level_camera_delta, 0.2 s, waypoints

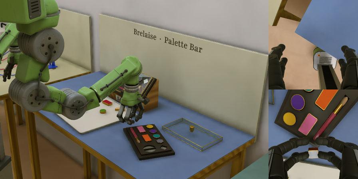R -7 724 1375, 0 100 0, -61 0 -80, 11, tips 18 -15 129, 18 12 128, -18 17 130, -18 -18 130. L -579 665 1716, 0 100 0, 96 0 -27, 126, tips 18 74 147, 18 -74 147, -18 -74 147, -18 74 147. Base. Camera 772, 0 38 92, 100 -1 0

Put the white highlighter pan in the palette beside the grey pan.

R600500391500488500499t500500500i500500500m500494498r500506498 L500500500 B500500500
